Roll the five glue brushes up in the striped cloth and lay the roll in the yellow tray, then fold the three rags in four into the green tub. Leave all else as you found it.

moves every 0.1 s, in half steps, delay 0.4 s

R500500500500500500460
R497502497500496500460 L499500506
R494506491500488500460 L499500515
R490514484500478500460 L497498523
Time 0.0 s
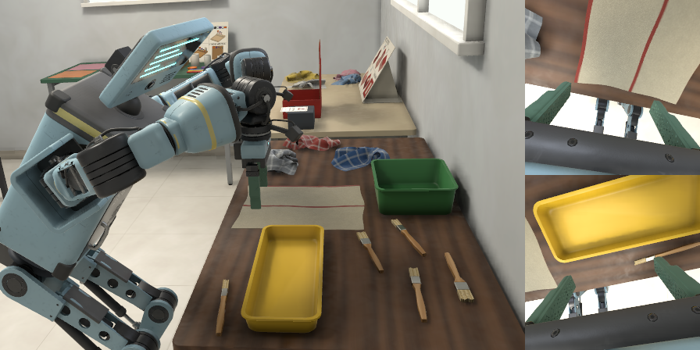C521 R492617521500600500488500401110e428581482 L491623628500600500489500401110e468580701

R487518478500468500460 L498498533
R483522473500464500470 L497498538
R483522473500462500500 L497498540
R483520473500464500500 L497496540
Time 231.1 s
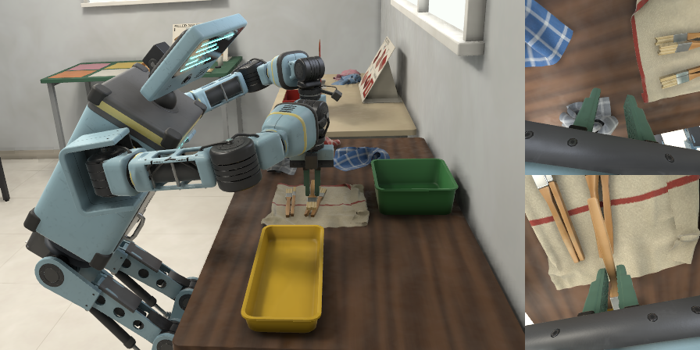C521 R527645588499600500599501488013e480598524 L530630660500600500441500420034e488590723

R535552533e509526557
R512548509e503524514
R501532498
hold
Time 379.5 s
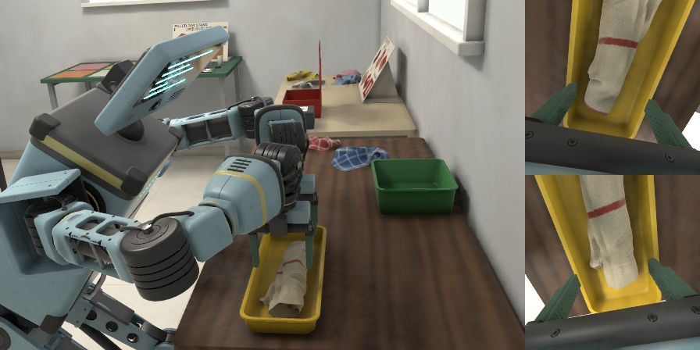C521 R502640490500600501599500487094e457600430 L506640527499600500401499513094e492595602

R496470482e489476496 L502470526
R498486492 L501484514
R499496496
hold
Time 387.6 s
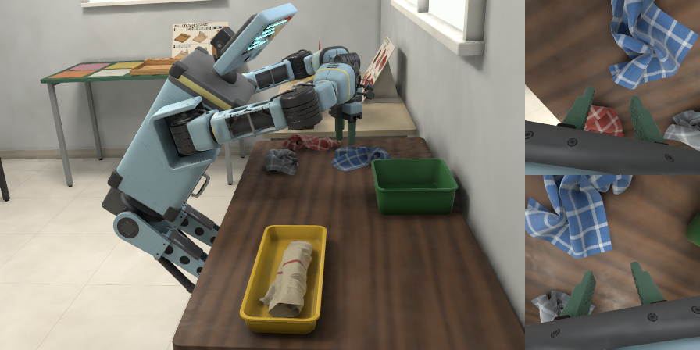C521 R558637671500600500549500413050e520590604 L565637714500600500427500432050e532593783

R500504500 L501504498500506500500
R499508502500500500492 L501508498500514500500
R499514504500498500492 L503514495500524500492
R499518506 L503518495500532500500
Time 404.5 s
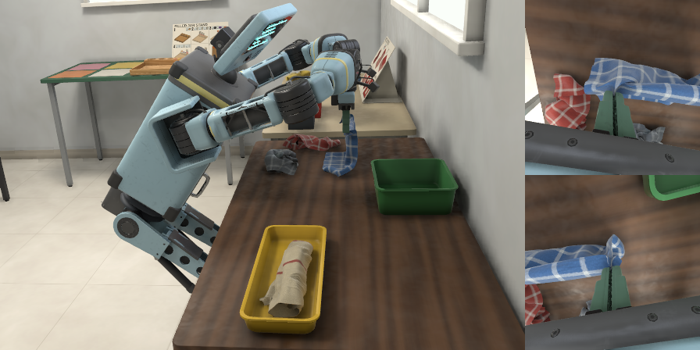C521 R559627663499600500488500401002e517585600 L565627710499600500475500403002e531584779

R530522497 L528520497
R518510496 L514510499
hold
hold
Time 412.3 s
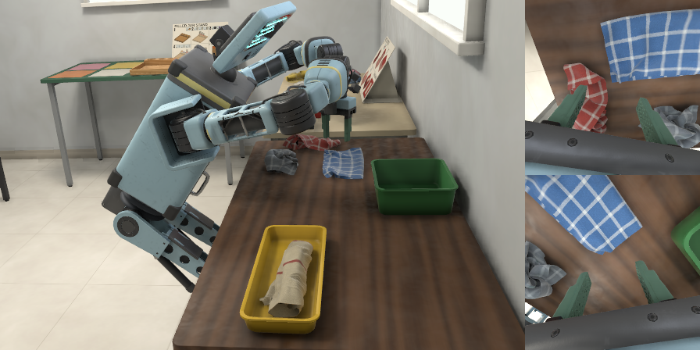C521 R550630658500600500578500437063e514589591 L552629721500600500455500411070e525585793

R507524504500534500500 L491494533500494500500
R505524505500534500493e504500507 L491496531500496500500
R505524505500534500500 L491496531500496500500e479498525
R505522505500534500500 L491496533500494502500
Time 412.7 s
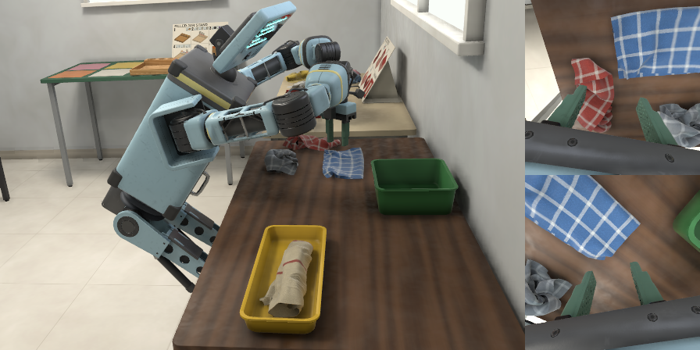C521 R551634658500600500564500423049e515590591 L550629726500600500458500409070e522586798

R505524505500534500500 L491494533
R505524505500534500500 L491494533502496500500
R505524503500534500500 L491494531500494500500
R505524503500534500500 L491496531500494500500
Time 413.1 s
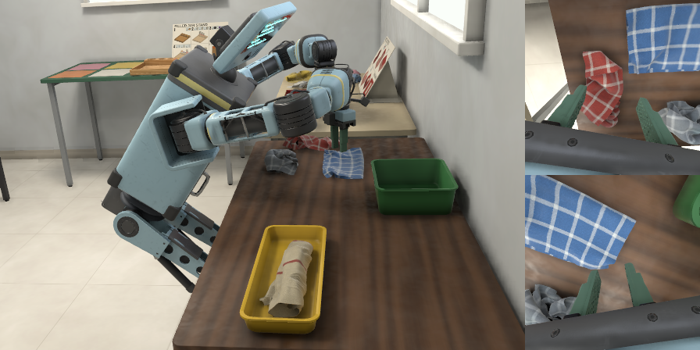C521 R552640659500600500542500409035e516591592 L548628733500600500461500408070e518586804

R505524505500534500500 L491496533500494500500
R505522503500532500500 L491494533500494500500
R505524503500532500500e503500503 L491494531
R505538503500522500500 L492496527500496500500
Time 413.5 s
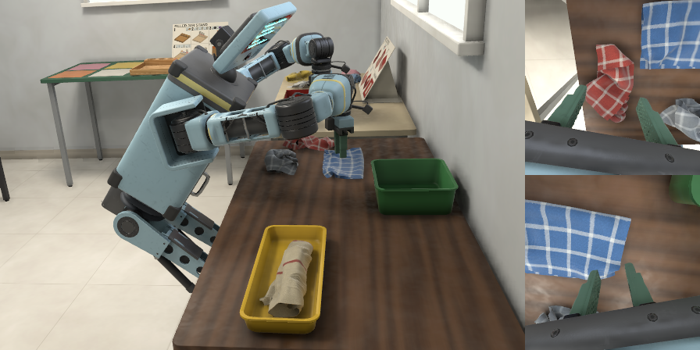C521 R553645660500600500517500402035e517594593 L546626740500600500465500406070e514587809

R503548503 L495496524
R500546502 L496498517
R500534500500500500500 L496498511500498500500
R500520500
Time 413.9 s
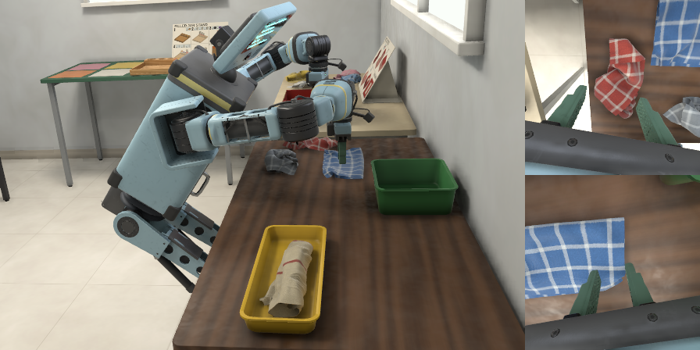C521 R554650661500600500492500400035e517595594 L544625747500600500469500405070e509589814

L500500502
R500500500500500500497
hold
hold
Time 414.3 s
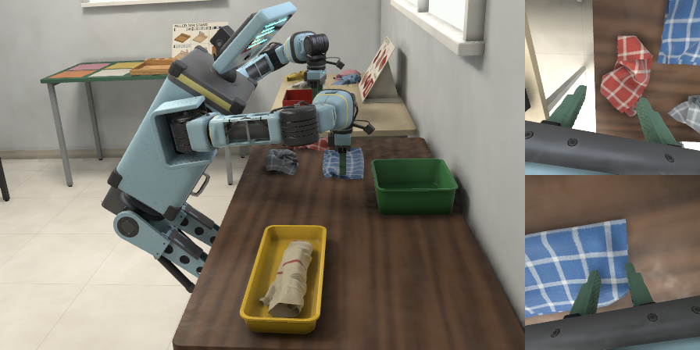C521 R555659661500600499488499401035e518600594 L543625751500600500471500404070e506590817

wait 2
R500504500
R500508500500500500503
R500508500
R500506500500500500497
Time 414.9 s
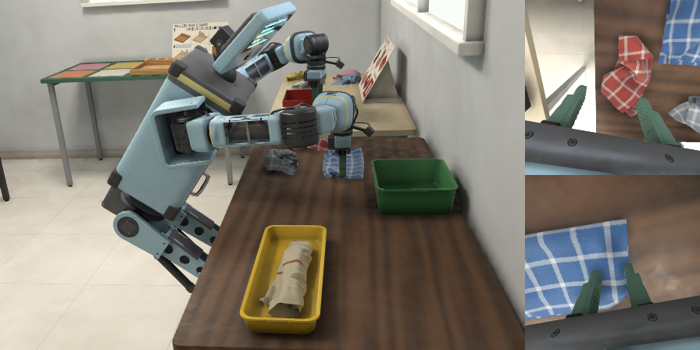C521 R555660661500600499488499401032e518600594 L543625751500600500471500404070e506590817

R500508500
hold
R500506500
hold
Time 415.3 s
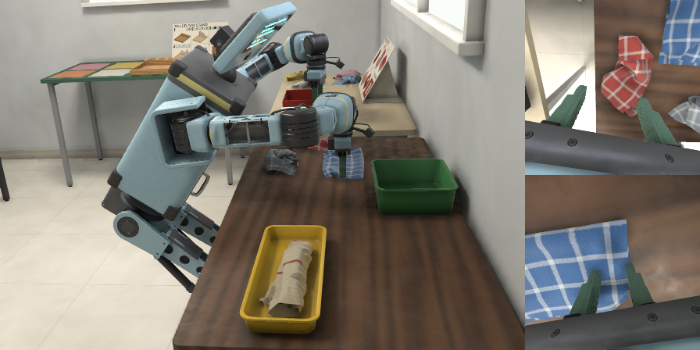C521 R555661661500600499488499401035e518601594 L543625751500600500471500404070e506590817

L500500500
R500506500500500500503
hold
R500506500500500500497
hold
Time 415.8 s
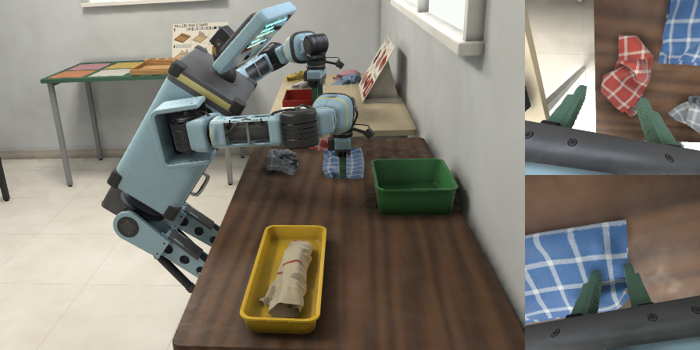C521 R555662661500600499488499401032e518601594 L543624751500600500471500404070e506590817

R500506500502500500490
hold
R500506500500500502509
hold
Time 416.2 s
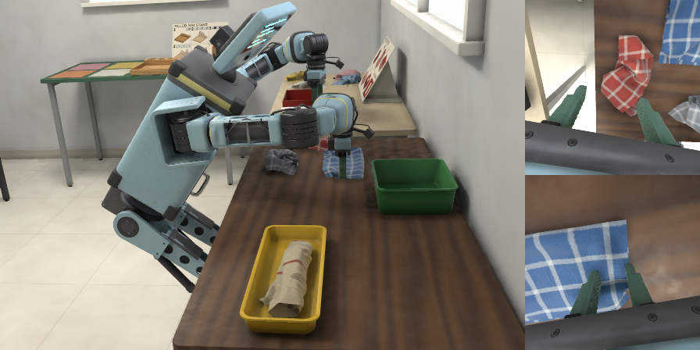C521 R555662661500600499488499401032e518601594 L543624751500600500471500404070e506590817

hold
hold
R498506500500500500493
hold
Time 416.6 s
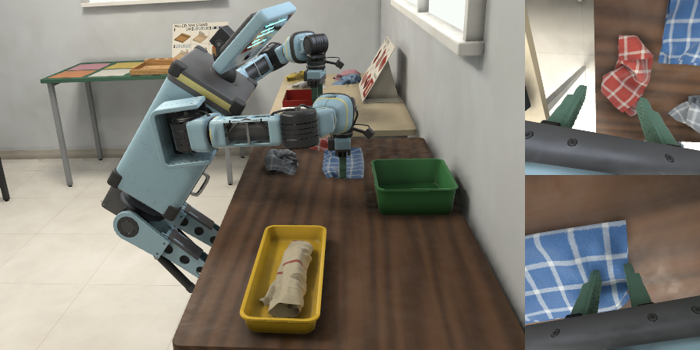C521 R555662661500600499488499401033e518601594 L543624751500600500471500404070e506590817

R500506498500500500493
R500506500502500500493
R500508500
R498508500500500502493
hold
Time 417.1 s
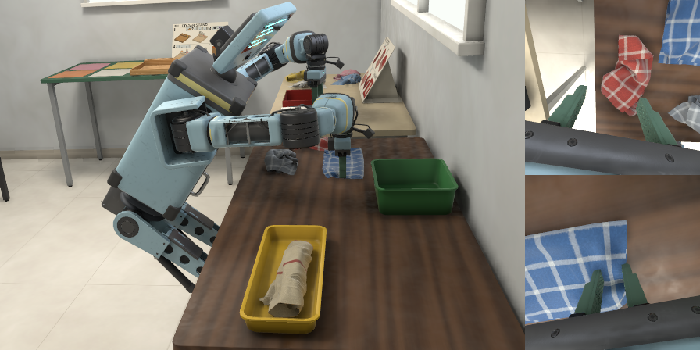C521 R555662661500600499488499401026e518601594 L543624751500600500471500404070e506590817

R499506502500498500495
hold
R500508500500500502497
hold
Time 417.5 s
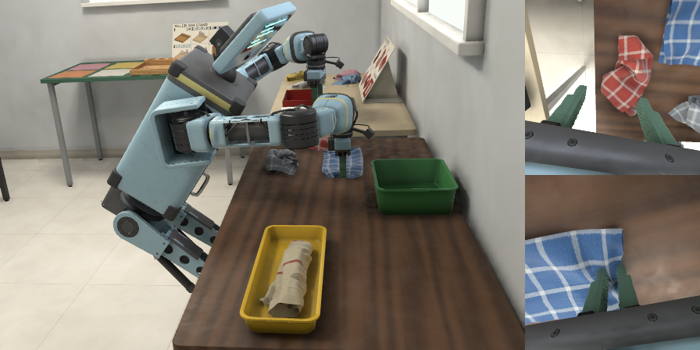C521 R555662661500600499488499401014e518601594 L543624751500600500471500404070e506590817

R500506500500500500497
R500508500500500500500
hold
R500506500500500502504
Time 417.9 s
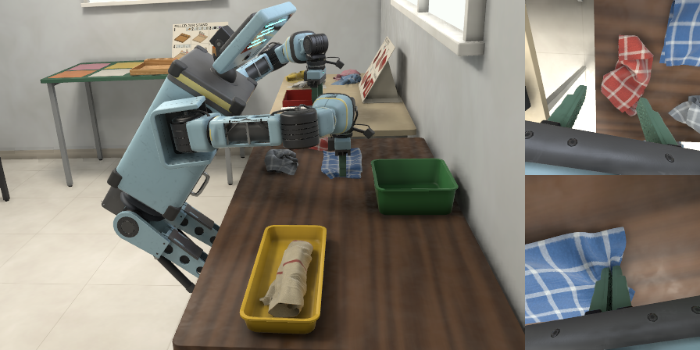C521 R555662661500600499488499401003e518601594 L543624751500600500471500404070e506590817

hold
hold
R500508498500500500500
hold
hold
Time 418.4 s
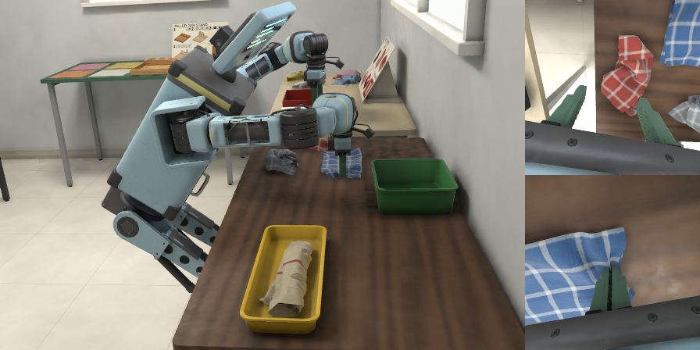C521 R555662661500600499488500401002e518601594 L543624751501600500471500404070e506590817

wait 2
R500498502
R500492502
R499484506
R499474506
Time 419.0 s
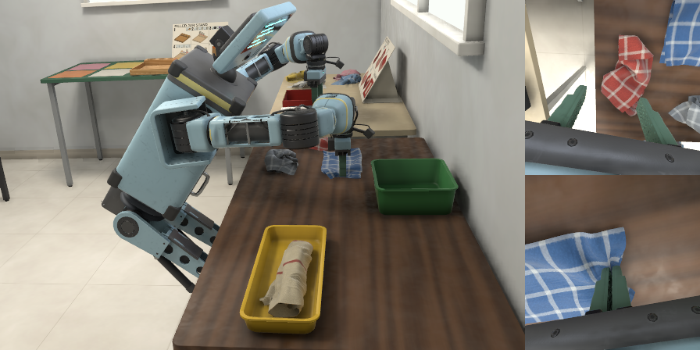C521 R555662661500600500489500401002e518601594 L543624751501600500471500404070e506590817

R502468508
R502470508
R501476506
R501482504
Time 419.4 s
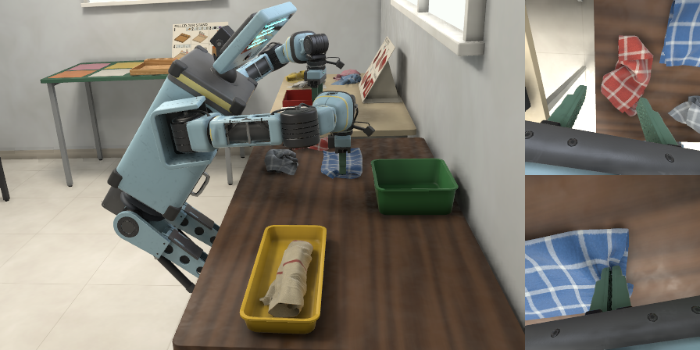C521 R555659662500600500489500401002e518600594 L543624751500600500471500404070e506590817

hold
hold
R500500500
hold
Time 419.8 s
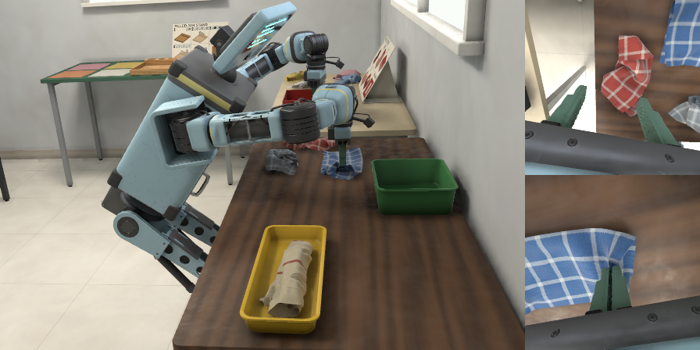C521 R555653664500600500488500401002e519598596 L543624751500600500471500404070e506590817

hold
R500504500
R500510500
R500518498500500502500
R500524498
R500526500
R500524500
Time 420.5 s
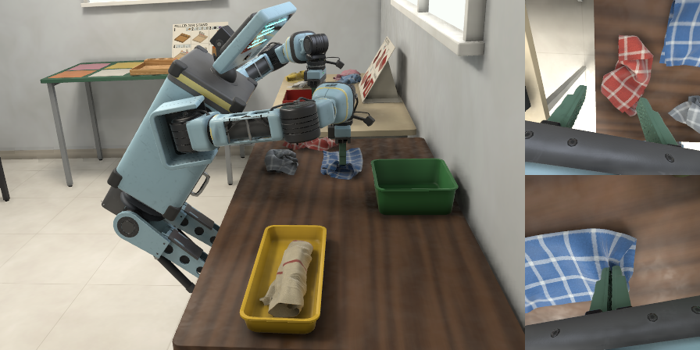C521 R555653664500600500488500401002e519597596 L543624751500600500471500404070e506590817

R500518500
R500514498
R500508500502500500500
Re500498500
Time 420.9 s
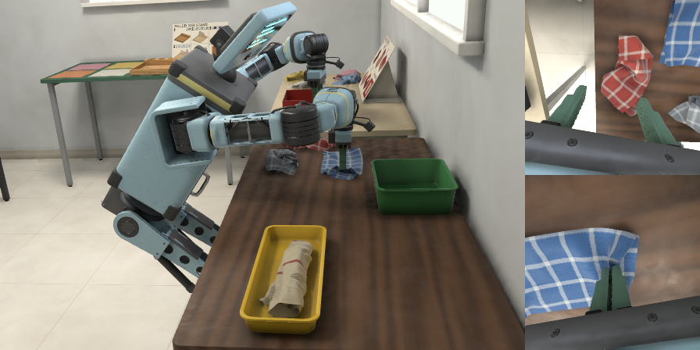C521 R555657664499600500488500401002e519600596 L543624751500600500471500404070e506590817

hold
hold
hold
R501500498500500500540
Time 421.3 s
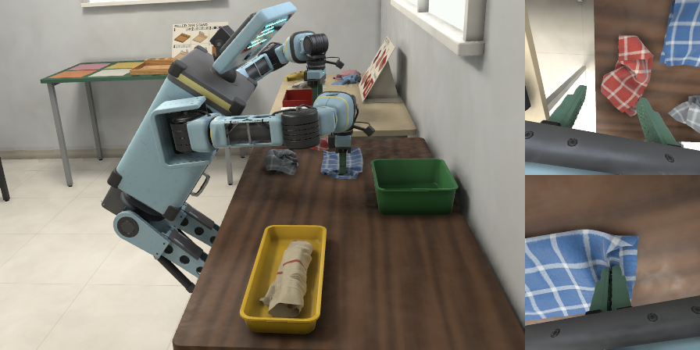C521 R555660663499600500488500401002e519602595 L543624751500600500471500404070e506590817

R501500496
R500500492
R498502492
R498502492498500499500
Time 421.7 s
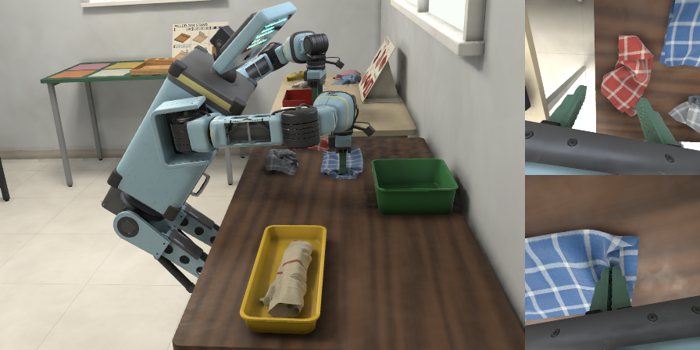C521 R555660664499600500488500401002e519601596 L543624751500600500471500404070e506590817

R500500492
R501498494
R499500496
R500500498
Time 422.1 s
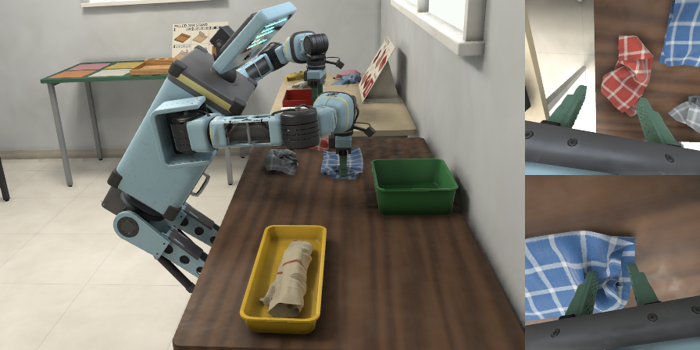C521 R555660662500600500488500401042e519601594 L543624751500600500471500404070e506590817

hold
hold
R500502500
R500506500
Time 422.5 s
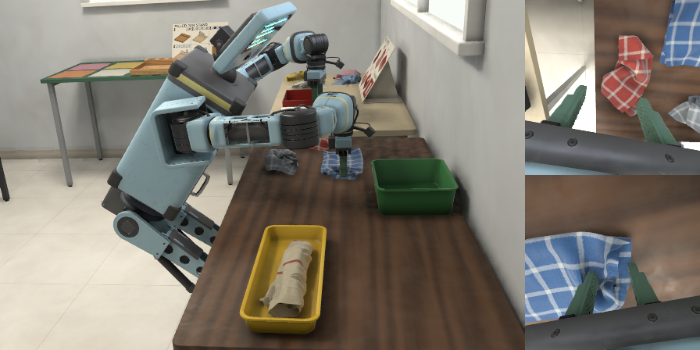C521 R555660661500600499488499401042e518601594 L543624751500600500471500404070e506590817

R500508500
R500508500
R500508500
R500508500
R500508500
hold
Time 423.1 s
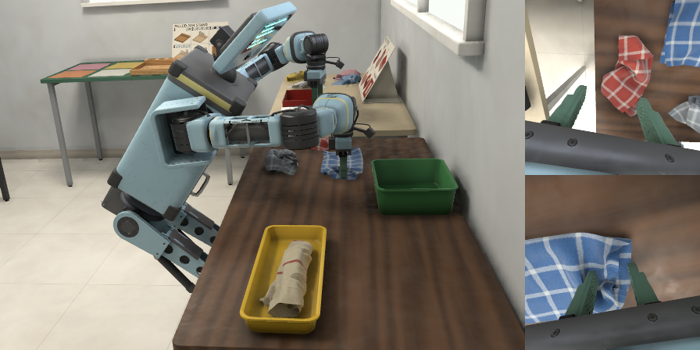C521 R555661661500600499488499401042e518602594 L543624751500600500471500404070e506590817

hold
R500508498500500500493
hold
R500508498498500500493
hold
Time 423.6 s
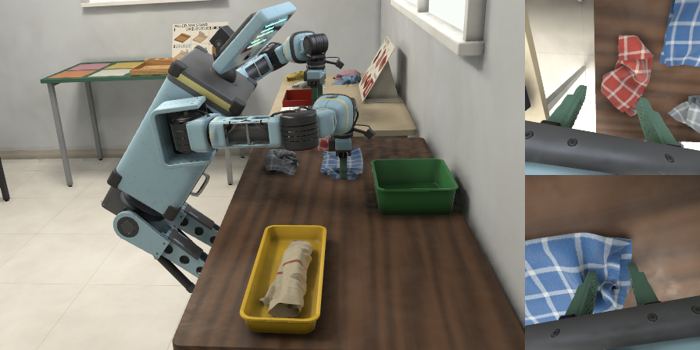C521 R555662661500600500488500401042e518602593 L543624751501600500471500404070e506590817

R500508498498500500493
hold
R500508498500500502493
hold
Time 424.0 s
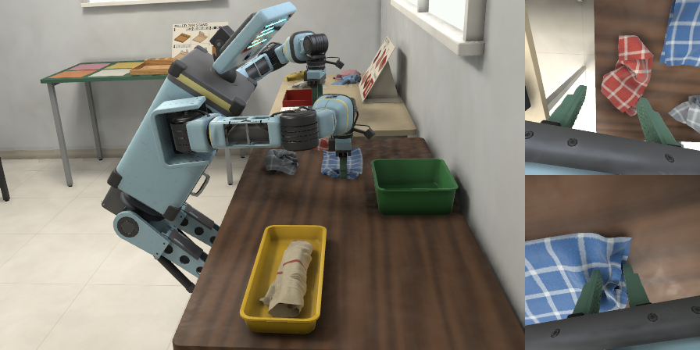C521 R555662661501600500489500401029e518602593 L543624751500600500471500404070e506590817

R500508498498500500494
hold
R500508498498500500496
hold
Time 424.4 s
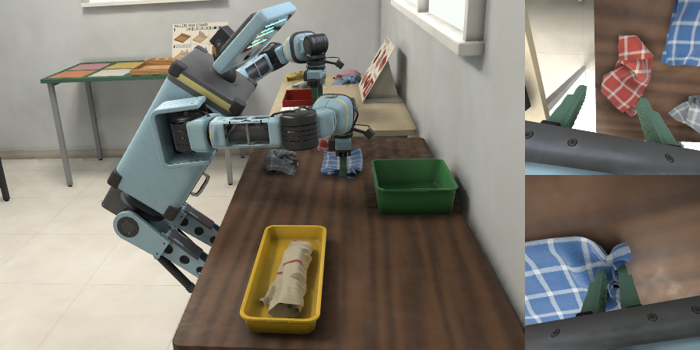C521 R555662661500600500489500401016e518602593 L543624751500600500471500404070e506590817

R500508498500500500497
hold
hold
hold
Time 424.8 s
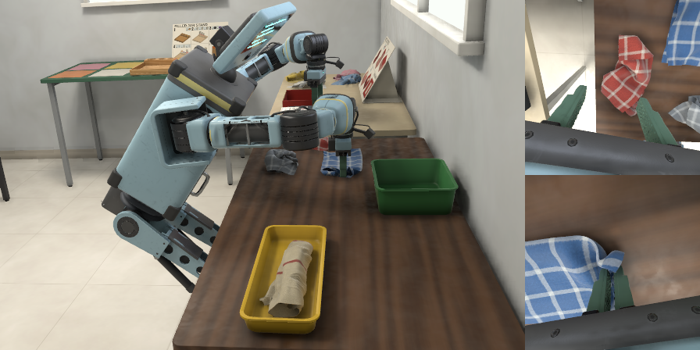C521 R555662661500600500489500401007e518602593 L543624751501600500471500404070e506590817

R500508498499500502497
hold
hold
R500508498500500500504
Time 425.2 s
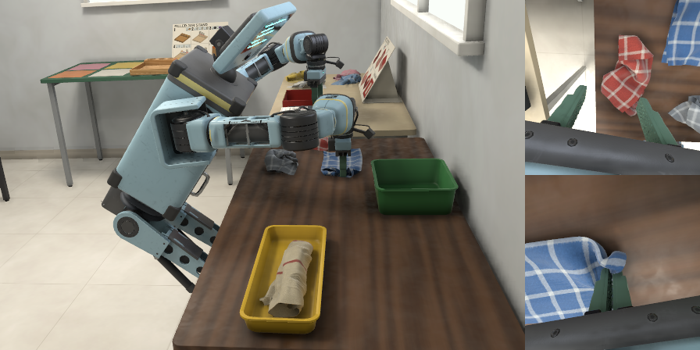C521 R555662661501600500489500401004e518602593 L543624751501600500471500404070e506590817

hold
hold
hold
hold
R501492504
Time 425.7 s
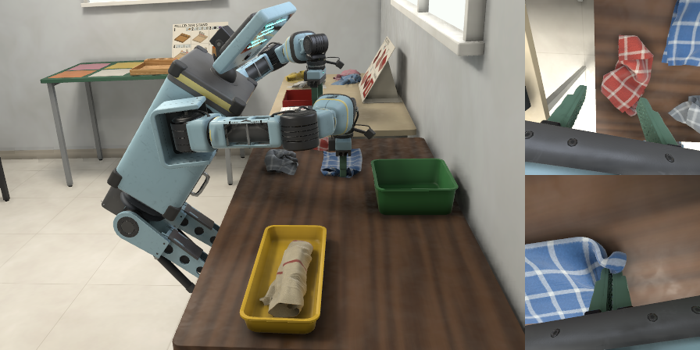C521 R555662661500600500489500401003e518602593 L543624751500600500471500404070e506590817

R500480508
R501462514
R502448518
R503442522498502500500
R504444526498504500500
R505446528500506500500
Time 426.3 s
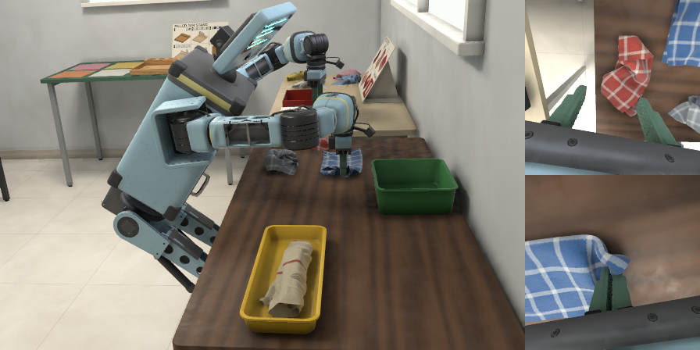C521 R555660662500600500488500401003e518601594 L543625751500600500471500404070e506590817

R503446528500506500500e502466526
R505446528500506500500
R505446530
R505446530500504500500
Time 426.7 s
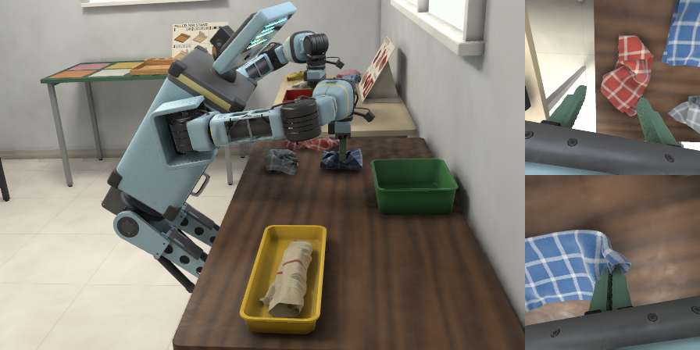C521 R556648666500600499487499401003e520596599 L543624751500600500471500404070e506590817

R503450528500506500500
R502460524
R504470518500504500500
R502484508
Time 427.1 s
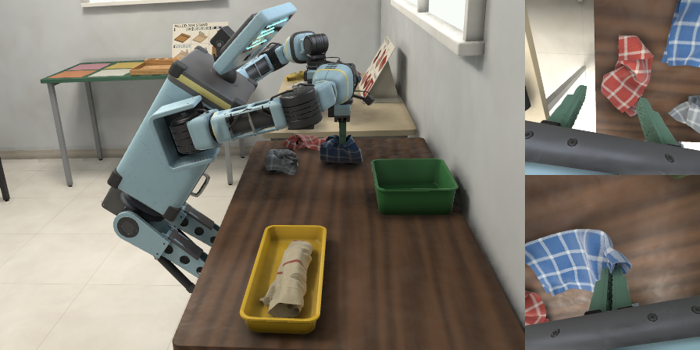C521 R557636672500600499483499401003e520589605 L543624751500600500471500404070e506590817

R500496502
hold
hold
hold
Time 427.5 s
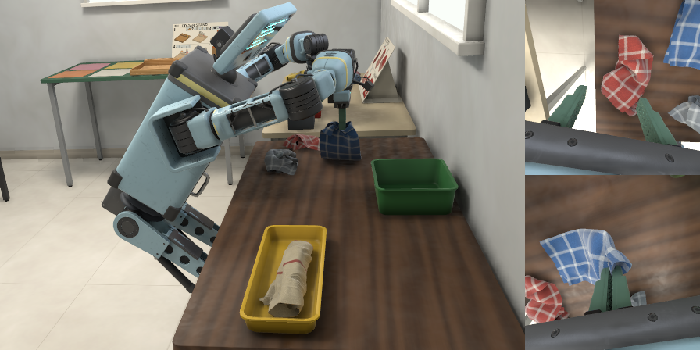C521 R557627678500600499480499402003e521585611 L543624751500600500471500404070e506590817

hold
R499490506
R501478512500502498500
R503464522499506496500e495472524
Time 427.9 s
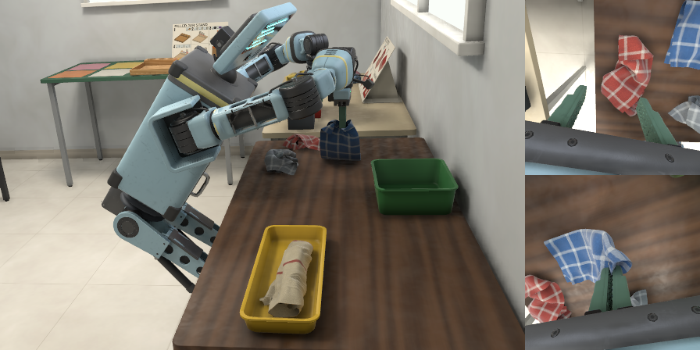C521 R557627678500600500479500402003e521585612 L543624751500600500471500404070e506590817

R505452528499508496500
R506438534499508496500
R508430533501510496500
R509426522501514494500
R510430508501518494500
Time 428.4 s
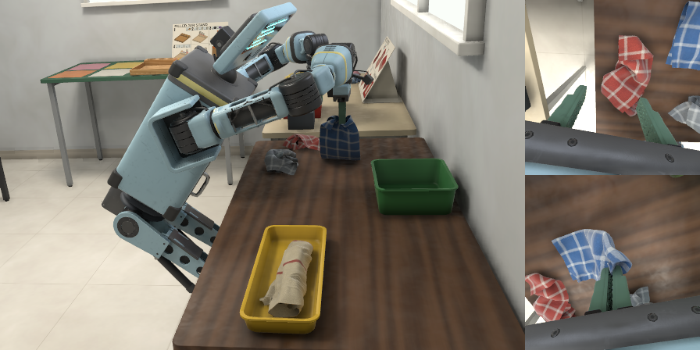C521 R558623680501600499477500403003e520582615 L543624751500600500471500404070e506590817

R509444496501522494500
R509458486503526493500
R509464479503530493500e485476489
R510466473503530493500e484474485
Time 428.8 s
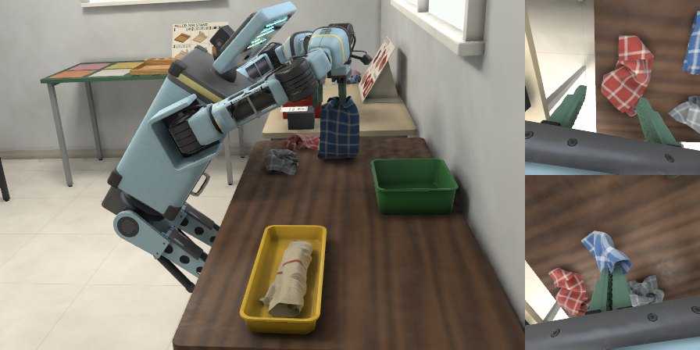C521 R559608687504600499470501405003e518574624 L543625751500600500471500404070e506589817

R509466469503530493500
R510468465503528493500
R512472462503528493500
R513474460503530493500
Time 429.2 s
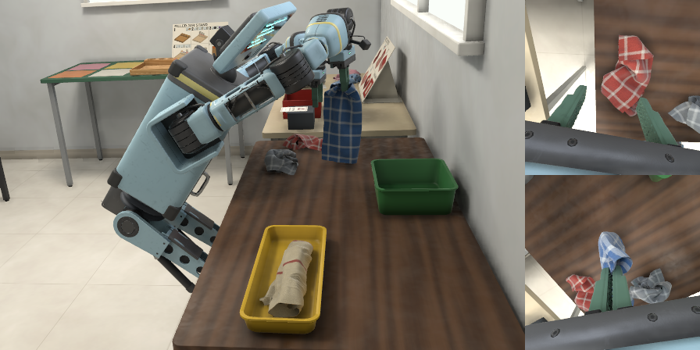C521 R561598684509600499452504412003e515569624 L543625751500600500471500404070e506590817

R513478458503530493500
R512478454503530495500
R514480445505528495500
R518482438505528495500
